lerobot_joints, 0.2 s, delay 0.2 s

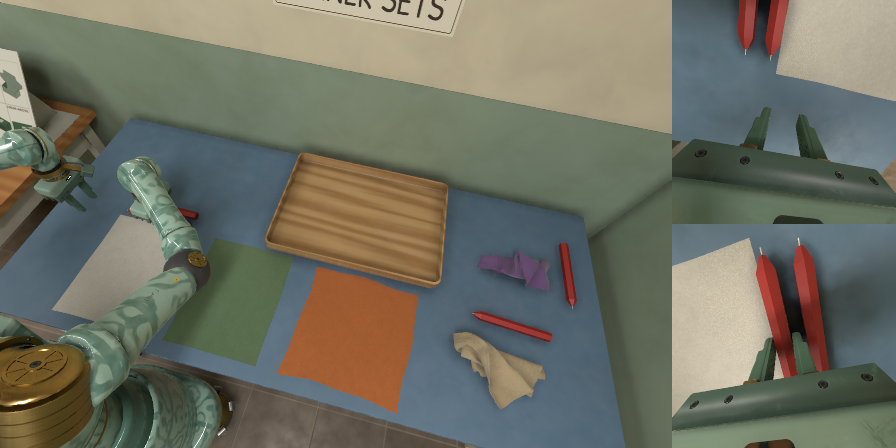R joints 62 6 -59 71 88 -110 -1, 536 -4 21, 0 17 -98, 100 -4 -1, 24. L joints 72 35 -69 98 109 -119 6, 505 169 86, 1 -2 -100, -100 3 -1, 36. Torso joints 286. Base. Camera 118 -584 874, 53 7 -85, 22 -97 5
{"right_j1.pos": 62.1, "right_j2.pos": 6.1, "right_j3.pos": -58.6, "right_j4.pos": 70.8, "right_j5.pos": 87.8, "right_j6.pos": -109.9, "right_j7.pos": -1.3, "right_grip.pos": 22, "left_j1.pos": 71.9, "left_j2.pos": 35.2, "left_j3.pos": -68.6, "left_j4.pos": 98.1, "left_j5.pos": 108.5, "left_j6.pos": -118.6, "left_j7.pos": 5.7, "left_grip.pos": 33, "t1.pos": 285.6, "forward.pos": 0.0, "left.pos": 0.0, "turn_left.pos": 0.0}

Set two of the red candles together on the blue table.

{"right_j1.pos": 61.8, "right_j2.pos": 5.9, "right_j3.pos": -58.7, "right_j4.pos": 70.2, "right_j5.pos": 87.1, "right_j6.pos": -109.1, "right_j7.pos": -2.0, "right_grip.pos": 19, "left_j1.pos": 72.0, "left_j2.pos": 35.2, "left_j3.pos": -68.6, "left_j4.pos": 98.1, "left_j5.pos": 108.6, "left_j6.pos": -118.6, "left_j7.pos": 5.7, "left_grip.pos": 33, "t1.pos": 285.6, "forward.pos": 0.0, "left.pos": 0.0, "turn_left.pos": 0.0}
